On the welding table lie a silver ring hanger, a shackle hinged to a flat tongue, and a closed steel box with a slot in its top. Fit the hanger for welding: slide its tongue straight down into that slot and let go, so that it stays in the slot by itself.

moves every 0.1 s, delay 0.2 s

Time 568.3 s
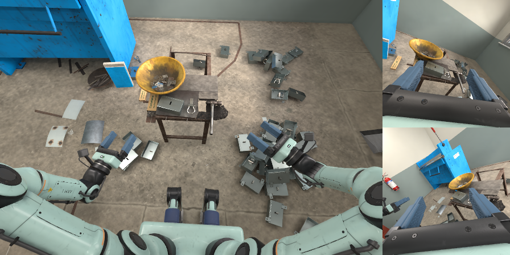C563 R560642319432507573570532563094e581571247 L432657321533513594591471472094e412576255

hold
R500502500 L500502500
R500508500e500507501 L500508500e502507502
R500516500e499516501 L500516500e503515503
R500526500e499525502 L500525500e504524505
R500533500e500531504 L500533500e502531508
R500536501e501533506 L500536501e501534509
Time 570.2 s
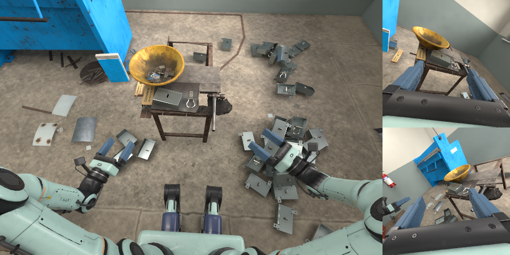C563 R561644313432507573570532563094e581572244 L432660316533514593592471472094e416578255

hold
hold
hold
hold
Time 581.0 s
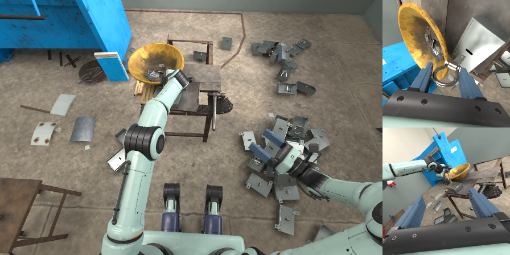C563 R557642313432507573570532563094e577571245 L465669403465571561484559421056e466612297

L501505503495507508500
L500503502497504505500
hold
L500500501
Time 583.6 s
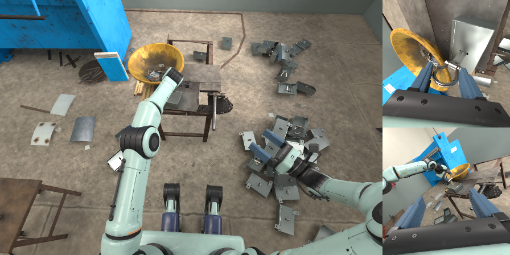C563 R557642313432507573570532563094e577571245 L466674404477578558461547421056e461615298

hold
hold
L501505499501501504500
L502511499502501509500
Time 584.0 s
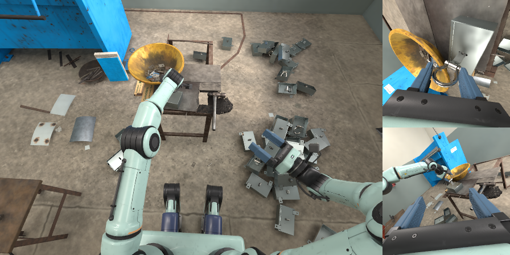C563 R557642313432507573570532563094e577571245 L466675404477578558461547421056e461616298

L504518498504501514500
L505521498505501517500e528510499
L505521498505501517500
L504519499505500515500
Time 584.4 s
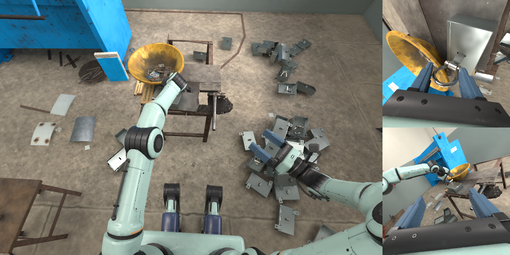C563 R557642313432507573570532563094e577571245 L466679404470574560456545422056e464616298

L503515499
L502512499502500505500
L501508500
L501506500
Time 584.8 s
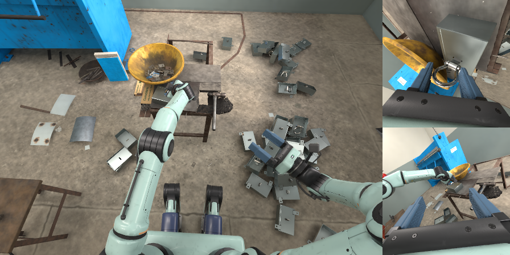C563 R557642313432507573570532563094e577571245 L468684403460566563450542424056e472620298

L501503500
hold
L501502500500500500500
L500502500
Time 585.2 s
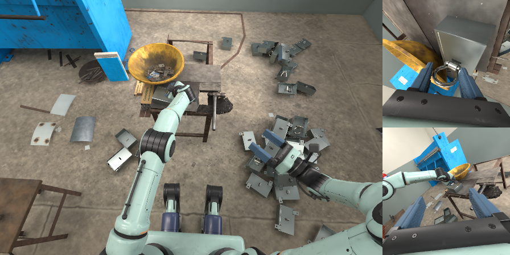C563 R557642313432507573570532563094e577571245 L468686403459565564449542425056e473622298

hold
hold
L500502500500500499513
hold
hold
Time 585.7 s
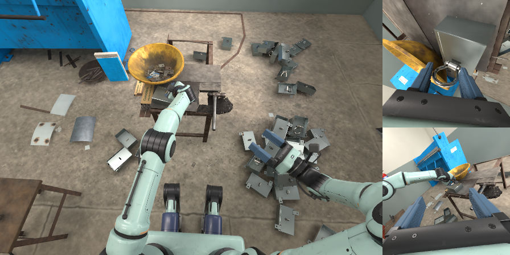C563 R557642313432507573570532563094e577571245 L468686403459565564449541425060e473622298

hold
L502496497
L505488491
L509475482
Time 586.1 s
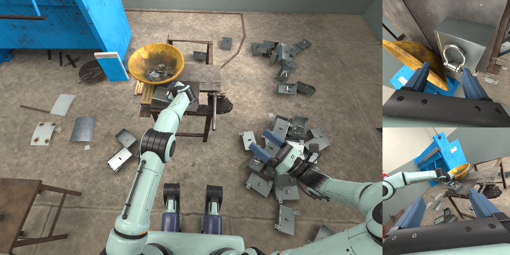C563 R557642313432507573570532563094e577571245 L468686403459566564449542425069e473622298

L513462472
L514456466
L513456464
L509465470
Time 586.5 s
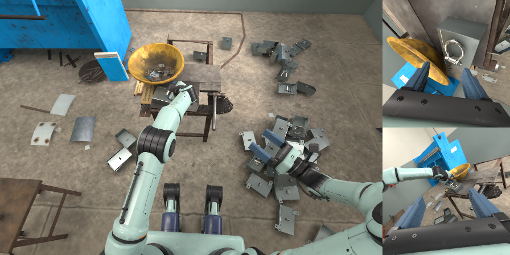C563 R557642313432507573570532563094e577571245 L471677396460565564449542425069e474608293

L505478481
hold
hold
hold
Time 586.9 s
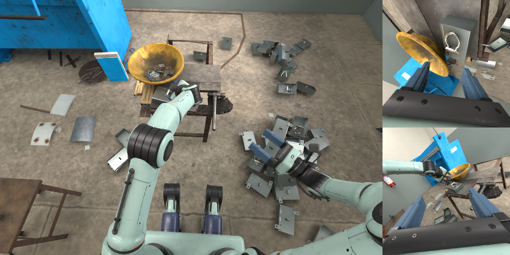C563 R557642313431507573570532563094e577571245 L474668389460565564449542425069e473598289

hold
hold
hold
hold
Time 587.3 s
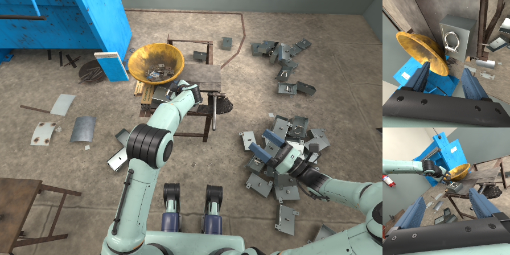C563 R557642313432507573570532563094e577571245 L474668389460566564449542425069e473597288

hold
hold
hold
hold
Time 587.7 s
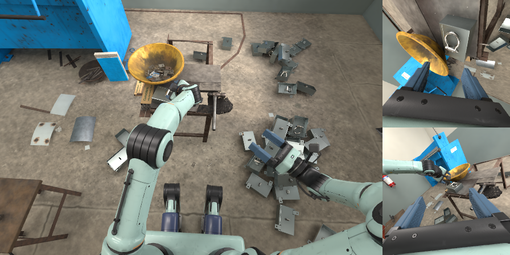C563 R557642313432507573570532563094e577571245 L474668389460566564449542425069e473597288

done
